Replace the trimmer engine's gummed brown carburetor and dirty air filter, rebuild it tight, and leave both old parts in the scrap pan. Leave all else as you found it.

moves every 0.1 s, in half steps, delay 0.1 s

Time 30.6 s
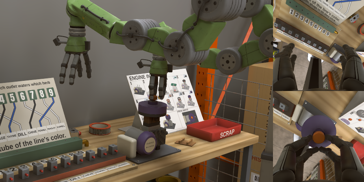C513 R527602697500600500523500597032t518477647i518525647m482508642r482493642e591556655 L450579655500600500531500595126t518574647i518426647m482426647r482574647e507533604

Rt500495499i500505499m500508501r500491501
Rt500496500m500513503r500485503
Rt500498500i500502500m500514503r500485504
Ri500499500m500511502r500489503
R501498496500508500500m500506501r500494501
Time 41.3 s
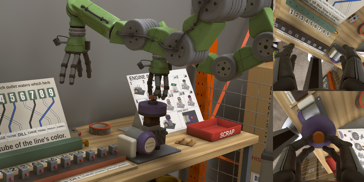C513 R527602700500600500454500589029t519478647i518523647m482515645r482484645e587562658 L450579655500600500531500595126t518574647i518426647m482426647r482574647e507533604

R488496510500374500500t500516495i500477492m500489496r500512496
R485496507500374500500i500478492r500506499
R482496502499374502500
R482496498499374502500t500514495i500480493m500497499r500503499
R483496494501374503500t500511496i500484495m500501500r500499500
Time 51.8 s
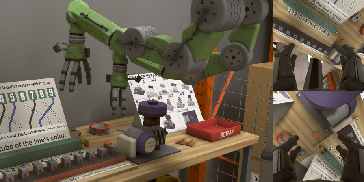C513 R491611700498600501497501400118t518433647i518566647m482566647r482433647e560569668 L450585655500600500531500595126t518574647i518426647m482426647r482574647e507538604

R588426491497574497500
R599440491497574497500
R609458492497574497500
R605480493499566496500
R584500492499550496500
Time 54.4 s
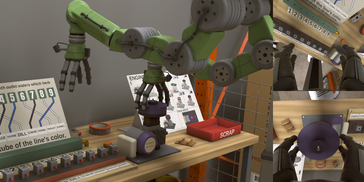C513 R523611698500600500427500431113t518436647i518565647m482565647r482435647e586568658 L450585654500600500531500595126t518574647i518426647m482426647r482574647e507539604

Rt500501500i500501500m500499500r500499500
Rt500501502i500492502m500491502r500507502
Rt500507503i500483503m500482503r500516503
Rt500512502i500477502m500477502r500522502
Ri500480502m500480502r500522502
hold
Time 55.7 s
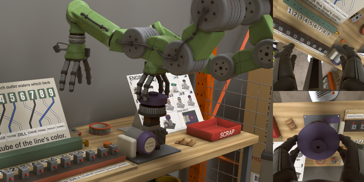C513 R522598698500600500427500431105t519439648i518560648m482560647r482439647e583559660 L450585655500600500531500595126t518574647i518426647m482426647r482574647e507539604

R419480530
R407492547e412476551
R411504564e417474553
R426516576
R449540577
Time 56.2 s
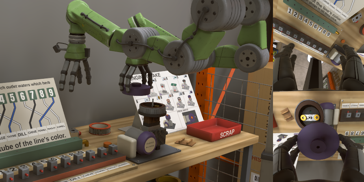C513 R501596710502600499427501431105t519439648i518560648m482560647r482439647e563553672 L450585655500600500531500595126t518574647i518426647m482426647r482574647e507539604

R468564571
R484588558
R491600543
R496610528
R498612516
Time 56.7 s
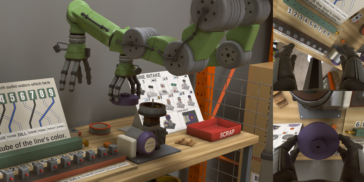C513 R494616725501600499427500431105t519439648i518560648m482560647r482439647e556560681 L450585655499600500531500595126t518574647i518426647m482426647r482574647e507539604

R500614506
R502612501
R503612497
R503606497
R503580497
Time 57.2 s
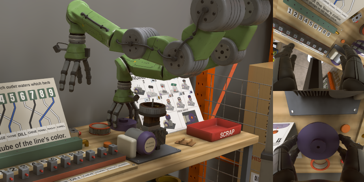C513 R494642727501600499427500431105t519439648i518560648m482560647r482439647e555566682 L450585655499600500531500595126t518574647i518426647m482426647r482574647e507539604

R503550497t500508502i500486502m500485502r500517502
R503522497t500503501i500495501m500495501r500506501
Rt500499500i500501500m500501500r500499500
Rt500499500i500501500m500501500r500499500
Rt500498500i500501500m500501500r500498500
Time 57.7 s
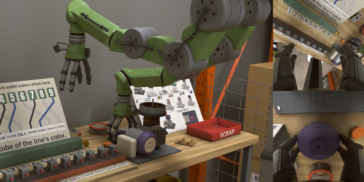C513 R494654727500600500427500431109t519437648i518562648m482561647r482438647e554568683 L450585655500600500531500595126t518574647i518426647m482426647r482574647e507539604

R501500498t500498500i500502500m500502500r500498500
Rt500496499i500505500m500505500r500495500
Ri500505500m500505500
Rr500498500
hold
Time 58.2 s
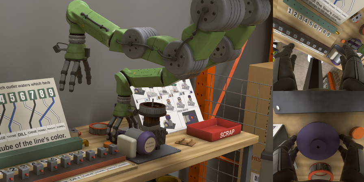C513 R494654727500600500427500431119t519433647i518567647m482567647r482432647e554568683 L450585655500600500531500595126t518574647i518426647m482426647r482574647e507539604

Ri500500499m500501500
Ri500500499
hold
Rr500499500
hold
R503494497
R503472497
R503446497t500501500m500499500r500501500
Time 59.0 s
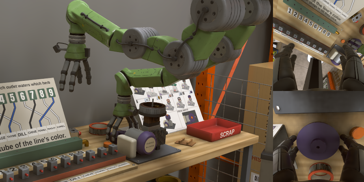C513 R494654727500600500427500431119t519432647i518567647m482568647r482431647e554568683 L450585655500600500531500595126t518574647i518426647m482426647r482574647e507539604

R503416497t500504501i500494501m500495501r500505501
R504400495t500501500i500499500m500499500r500501500
R507388492
R511388487r500499499
R517388481i500502500
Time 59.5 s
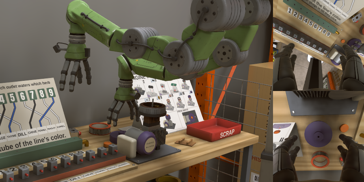C513 R495634726499600501427500431116t519434647i518565647m482566647r482434647e558567680 L450585655500600500531500595126t518574647i518426647m482426647r482574647e507539604

R524392475i500501500
R534400463
R545410452
R558430440
R569448431
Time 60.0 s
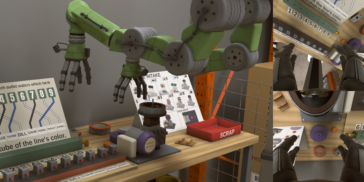C513 R502608719499600501427500431118t519434647i518567647m482567647r482433647e564562675 L450585655500600500531500595126t518574647i518426647m482426647r482574647e507539604

R576470423
R577482421
R564494434e561492454 Le497502501
R547498451
R529500472
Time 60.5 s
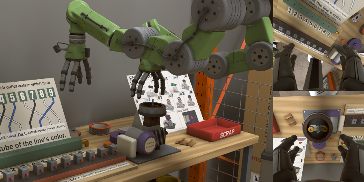C513 R519600702499600501427500431118t519434647i518567647m482567647r482433647e582562661 L450585654500600500531500595126t518574647i518426647m482426647r482574647e507539604

R514502486
R504500495
hold
hold
hold
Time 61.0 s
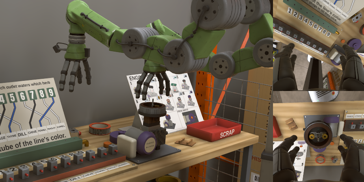C513 R523600698500600500427500431118t519434647i518567647m482567647r482433647e585561659 L450585655500600500531500595126t518574647i518426647m482426647r482574647e507539604

hold
R503526497
R503554497
R503562499
R501550498
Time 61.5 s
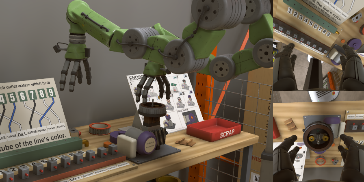C513 R523605698500600500427500431118t519434647i518567647m482567647r482433647e586565658 L450585654500600500531500595126t518574647i518426647m482426647r482574647e507539604

R501528498
R503510497
hold
Rt500503500i500497500m500498500r500503500
R501498498t500508500i500492500m500493500r500509500
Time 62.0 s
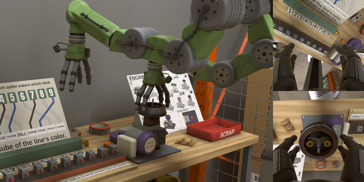C513 R523612698500600500427500431118t519434647i518567647m482567647r482433647e587569658 L450585654500600500531500595126t518574647i518426647m482426647r482574647e507539604

Rt500512500i500488500m500489500r500512500
Ri500489500m500490500r500512500
Rt500506500i500495500m500490500r500505500
Rt500495501i500496501m500498501r500504501
Rt500500501i500489501m500491501r500511501
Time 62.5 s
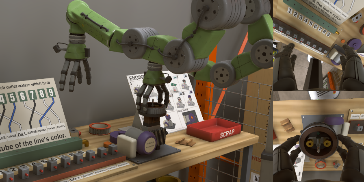C513 R523612698500600500427500431098t519444647i518557646m482557647r482443646e586569658 L450585655500600500531500595126t518574647i518426647m482426647r482574647e507539604

Rt500507501i500482501m500484501r500519501
Rt500509501i500481501m500482501r500521501
hold
Rm500484501
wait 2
R501480498
R501458498
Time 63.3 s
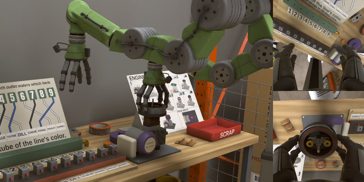C513 R523611698500600500427500431096t519442648i518555647m482555647r482443646e586568658 L450585655500600500531500595126t518574647i518426647m482426647r482574647e507539604

R497438501
R490432509
R470432532
R447442553
R431466569
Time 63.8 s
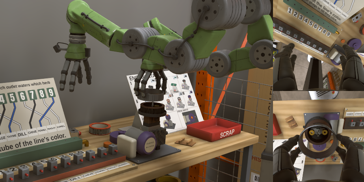C513 R519597702500600500427500431096t519442648i518555647m482555647r482443646e582560661 L451585654499600500531500595126t518574647i518426647m482426647r482574647e507539604

R426494576
R430528571e430492558
R437554563e443506547 Le497498501
R451578548
R463590538
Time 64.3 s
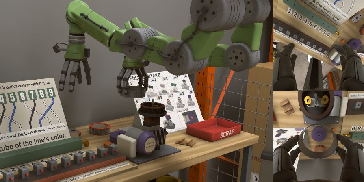C513 R501602720502600499427500431096t519442648i518555647m482555647r482443646e563555675 L450585655500600500531500595126t518574647i518426647m482426647r482574647e507539604

R473600527
R479606518
R485612512
R491608507
R497592501
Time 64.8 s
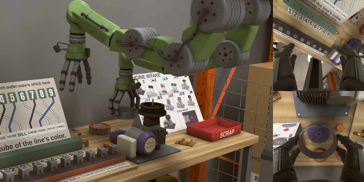C513 R495631727501600499427501431096t519442648i518555647m482555647r482443646e556565681 L450585655499600500531500595126t518574647i518426647m482426647r482574647e507539604

R501568498
R501538496
R503516497
hold
hold
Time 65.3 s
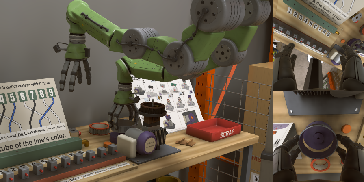C513 R494641727500600500427500431096t519442648i518555647m482555647r482443646e556567681 L450585655500600500531500595126t518574647i518426647m482426647r482574647e507539604

hold
hold
hold
R499512496
R500524494
R500528494
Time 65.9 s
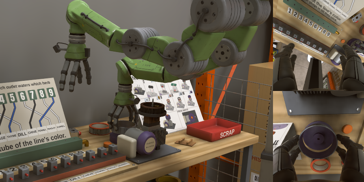C513 R494644727500600500427500431096t519442648i518555647m482555647r482443646e556568681 L450585655500600500531500595126t518574647i518426647m482426647r482574647e507539604

R501520496t499506501i500487501m500489501r500516501
R501510498t500502500i500496500m500496500r500505500
Rt500499500i500501500m500501500r500499500
Rt500499500i500501500m500501500r500499500
Rt500498500i500502500m500502500r500498500
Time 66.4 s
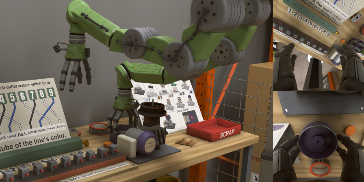C513 R494647727500600500427500431100t519441647i518556647m482557647r482441646e555568682 L450585655500600500531500595126t518574647i518426647m482426647r482574647e507539604

Rt500498500i500502500m500502500r500498500
Rt500495500i500506500m500506500r500495500
Ri500506500
hold
Rt499500499m500502499r500499500
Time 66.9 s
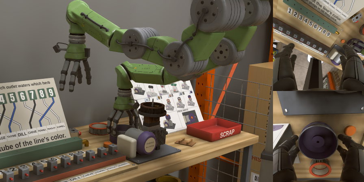C513 R494647727500600500427500431111t519436647i518563647m482563647r482436646e556569682 L450585655500600500531500595126t518574647i518426647m482426647r482574647e507539604

hold
hold
R501472496500498500500i500501500m500501500
R502446494t500499500i500502499m500502500r500499500
R504418482500490500500
R510408465500478500500i500501500
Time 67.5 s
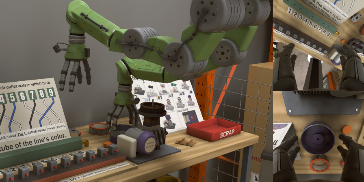C513 R494638725500600500429500429113t518435646i518564646m482565646r482435646e557568680 L450585655500600500531500595126t518574647i518426647m482426647r482574647e507539604

R514402448500466500500
R520406439501460498500
R527412435499458497500
R536416434499458497500
R551422435499458497500
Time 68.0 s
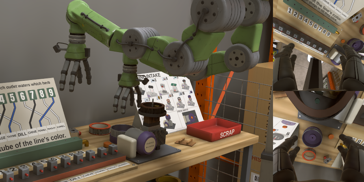C513 R500615711499600501456500410114t518435647i518565647m482565646r482435646e566565670 L450585654500600500531500595126t518574647i518426647m482426647r482574647e507539604

R563430437499456497500
R577442445497456497500
R585450454497458497500
R577466468499466497500
R562480480499476497500
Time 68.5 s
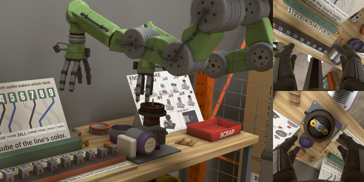C513 R516601700498600501488500401114t518435647i518565647m482565646r482435646e579561662 L450585654500600500531500595126t518574647i518426647m482426647r482574647e507539604

R538494490499486496500
R517498495
R505500498499498497500
hold
hold
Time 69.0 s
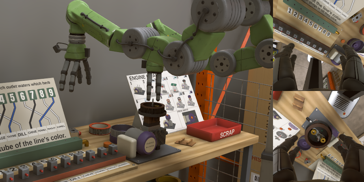C513 R523600698500600500497500400114t518435647i518565647m482565646r482435646e586559658 L450585655500600500531500595126t518574647i518426647m482426647r482574647e507539604

hold
hold
hold
hold
R500528500
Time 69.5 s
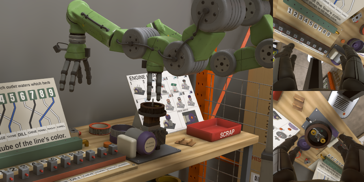C513 R523600698500600500497500400114t518435647i518565647m482565646r482435646e586559658 L450585654500600500531500595126t518574647i518426647m482426647r482574647e507539604

R501554503
R502562501
R503550499
R503528499
hold
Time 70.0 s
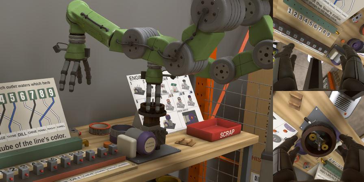C513 R523612699500600500497500400114t518435647i518565647m482565646r482435646e586566658 L450585655500600500531500595126t518574647i518426647m482426647r482574647e507539604

R501498496
Rt500503500i500498500m500497500r500504500
Rt500509500i500492500m500491500r500509500
Rt500512500i500489500m500488500r500513500
Ri500489500m500488500r500513500
